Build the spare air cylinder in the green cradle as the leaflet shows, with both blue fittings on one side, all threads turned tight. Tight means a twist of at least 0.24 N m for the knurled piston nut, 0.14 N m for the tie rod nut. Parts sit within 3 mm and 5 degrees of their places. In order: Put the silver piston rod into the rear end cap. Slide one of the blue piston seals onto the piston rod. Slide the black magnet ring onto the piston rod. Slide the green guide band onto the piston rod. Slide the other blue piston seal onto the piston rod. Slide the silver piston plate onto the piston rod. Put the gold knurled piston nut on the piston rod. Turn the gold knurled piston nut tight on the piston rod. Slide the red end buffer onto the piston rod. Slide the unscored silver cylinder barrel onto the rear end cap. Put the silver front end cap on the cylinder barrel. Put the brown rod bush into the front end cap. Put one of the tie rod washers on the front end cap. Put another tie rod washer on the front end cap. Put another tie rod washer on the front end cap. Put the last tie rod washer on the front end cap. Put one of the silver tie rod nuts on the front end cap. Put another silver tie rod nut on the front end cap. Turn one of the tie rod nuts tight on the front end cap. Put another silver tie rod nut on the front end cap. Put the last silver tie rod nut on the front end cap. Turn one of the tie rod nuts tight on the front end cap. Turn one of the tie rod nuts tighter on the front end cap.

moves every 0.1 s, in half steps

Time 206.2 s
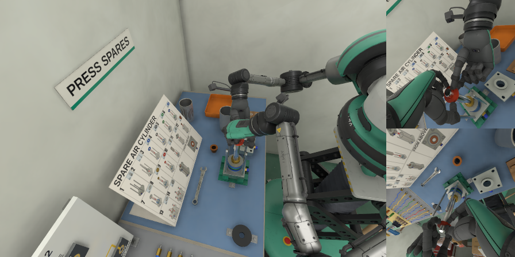C549 R526631353494505400500600505000t515537624i516556626m506544563r490542556l478541551e602636431 L526634346500600500584500445025t517481607i517426608m506455565r490458557l479459552e544608249

Lt499505501i499495500m500501504r500502502l500501502
Lm500500506r500501504l500500503
Lm500501507l500501503
Lm500500505r500500502
L500492500r500500502l501502503
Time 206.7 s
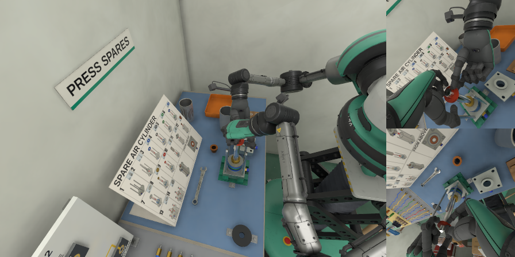C549 R526631353494505400500600505000t515537624i516556626m506545563r490542556l478542551e602636431 L526634346500600500584500445031t516485608i516421608m506456572r490459561l478460555e544608249

L500478500m500500502l500501504
L498464492r500500502l500501503
L496456478r500500502l500500502
R500506500 L493456468
R500522500 L493462468r500500502
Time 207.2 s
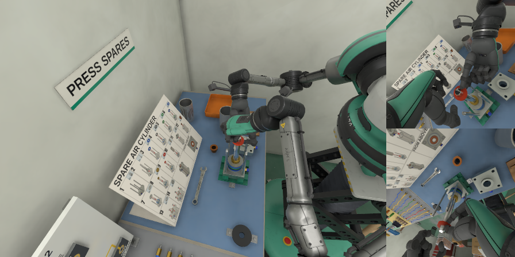C549 R526632353494505400500600505000t515537624i516556626m506545563r490542556l478542551e602636431 L525625342500600501584500445031t516485608i516421608m506457574r490459564l478461559e545604247

R502536499 L489472465
R502542499 L485484456498502501500
R500546500 L480494438498504501500r500501501e538484438
R499548498 L474496417500506500500e560478419
R501548497 L471494401500506500500
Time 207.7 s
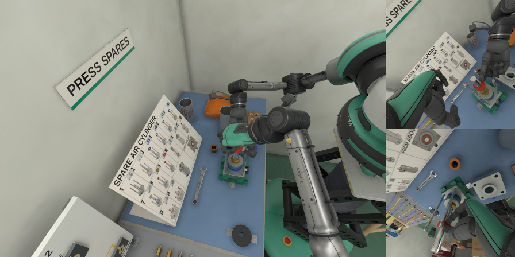C549 R526644353494505400500600505000t515537624i516556626m506545563r490542556l478542551e606640430 L520621327500600500582500443031t516485608i516421608m506457574r490460566l479461559e554600232

R501544497 L468494395500506500500
R502544499499500498500 L468494395500508500500
R502538499 L465494394500508500500
R500526500t501505499i501496499 L466494396500506500500
Rt501500500i500499500 L467492398500506500500
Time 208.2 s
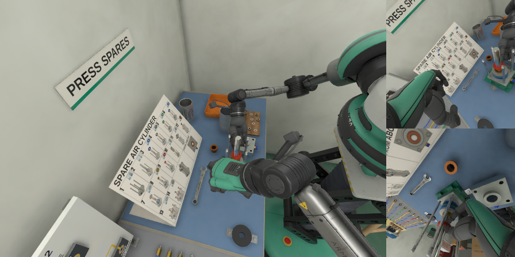C549 R526654353494505400501600505000t515537625i516556626m506545563r490542556l478542551e609642428 L510619298500600500578500438031t516485608i516421608m506457574r490460566l479461559e576590214

R501498502t500499500i500501500 L471494411500506500500
R502494504t500498500i500501500 L479496435
R499496507t500498500i500502500 L487498462498502501500
R499498512t500498500i500503500 L496498484
R500500518t500496500i499505500m500498503r500500503l501498502
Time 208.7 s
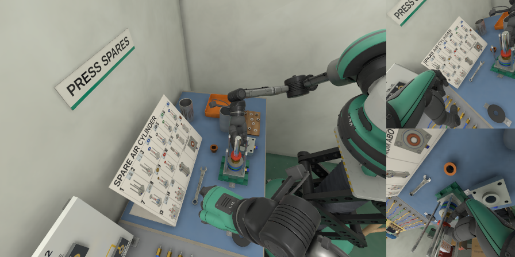C549 R526654355494505400501600505003t515534625i516558626m506545563r490542556l478542551e609642429 L506618283499600500576500435031t516485608i516421608m506457574r490460566l479461559e585585211

R503500523m500498505r500499503l501497503 L500500500
R504500530m500499507r500498507l500498505
R502500535
R502502535
R503500532m500500502r500500502l501500502
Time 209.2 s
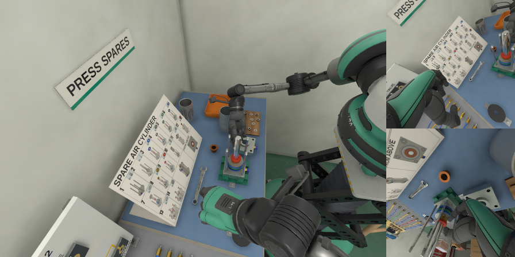C549 R526654363494505400501600505007t515531625i515563626m507543570r490540563l478539556e611641432 L505618283499600500576500435031t516485608i516421608m506457574r490460566l479461559e585585211

R502500526m500500502r500500502
Rm500500502l500500502
Rm500500502r500500502l500500502
Rm500500502
hold
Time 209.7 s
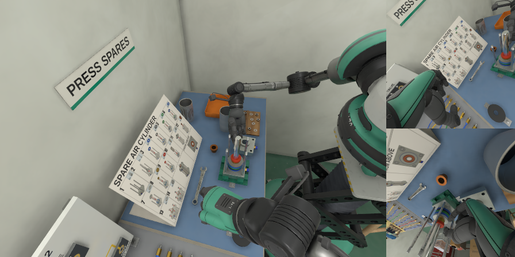C549 R527654366494505400501600505007t515531625i515563626m507543574r491540566l479539559e612640433 L505618283499600500576500435031t516485608i516421608m506457574r490460566l479461559e585585211

R501490502
R501474502
R500458504
R500446504
R500446504
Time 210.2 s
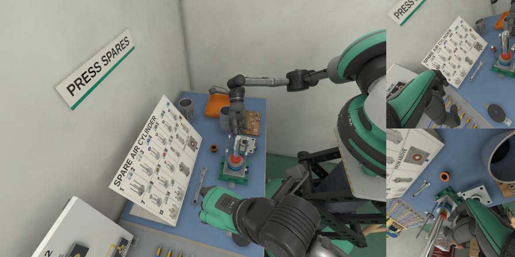C549 R527644367494505400501600505007t515531625i515563626m507543574r491540566l479539559e611638435 L505618283499600500576500435031t516485608i516421608m506457574r490460566l479461559e585585211

R500456504
R500470504
R501486502
hold
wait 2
Rt500499500i500502500m500500501
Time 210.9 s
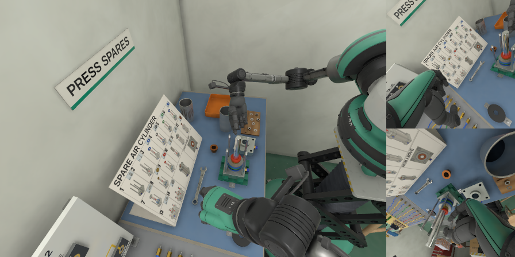C549 R527639368494505400501600505007t515531625i515563626m507543574r491540566l479539559e609636436 L505618283499600500576500435031t516485608i516421608m506457574r490460566l479461559e585585211

Rt500490502i500513502m499501512
Rt500475502i502527502m498513533
Rt500464499i504532499m498539546
Rt500468496i508529496m498557536
Rt500480496m502543517
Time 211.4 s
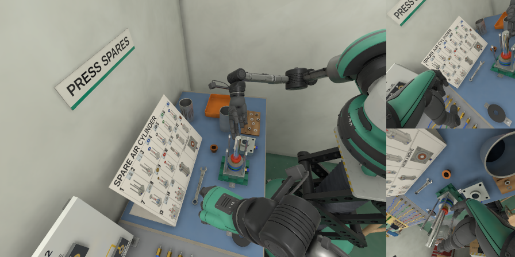C549 R527639368494505400501600505087t515493624i521602625m504589626r491540566l479539559e609636436 L505618283499600500576500435031t516485608i516421608m506457574r490460566l479461559e585585211

Rm502527502
Rm502511499
hold
hold
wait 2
R501488506507496505500t500504501i500498501m500498500
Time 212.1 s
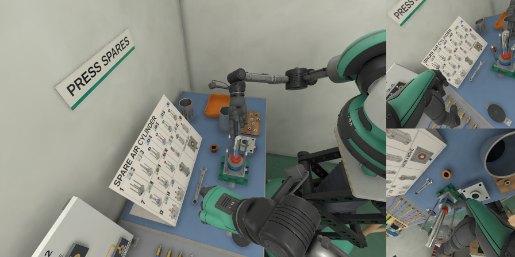C549 R527639368494505400501600505096t515488623i523606624m506606625r491540566l479539559e609636436 L505618283499600500576500435031t516485608i516421608m506457574r490460566l479461559e585585211

R502480517514488511500i500496501m500496500
R505482533528478520500t500503501m500497500
R509490545538468528500
R509492549543464532500
R509492549546462533500
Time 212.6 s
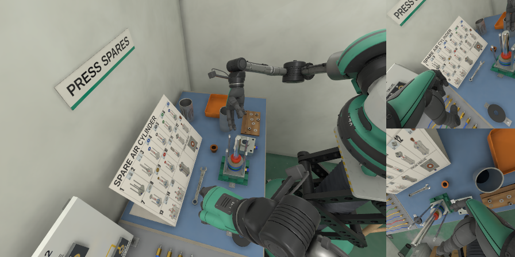C549 R529637377513533406477593529096t515491624i523602625m506603625r491540566l479539559e605628440 L505618283499600500576500435031t516485608i516421608m506457574r490460566l479461559e585585211

R509494549546462535500
R506496548546462533500
R502498548546462533500
R498498550546462533500
R496500547546464533500
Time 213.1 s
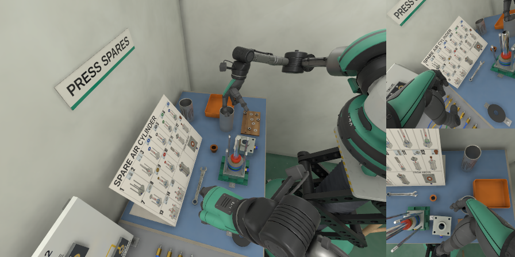C549 R531637392524575438437561548096t515492624i523602625m506603625r491540566l479539559e606619446 L505618283499600500576500435031t516485608i516421608m506457574r490460566l479461559e585585211

R494504546546464533500
R490506543546462535500
R487508542546462533500
R484510539543464532500
R483512538540466531500
